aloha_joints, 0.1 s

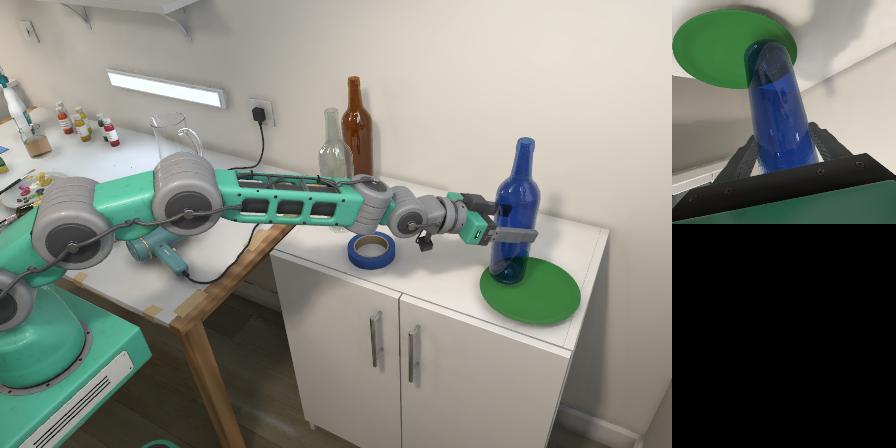R joints 42 65 9 43 0 -5 0, 718 -601 165, 68 -63 -37, 67 74 0, 78. Torso joints 539. Camera -148 -768 826, 66 45 -61, 51 -86 -9
[0.739, 1.135, 0.164, 0.744, 0.001, -0.089, -0.002, 0.71, 0.539]

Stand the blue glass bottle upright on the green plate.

[0.773, 1.233, 0.113, 0.644, 0.001, -0.035, -0.001, 0.62, 0.539]
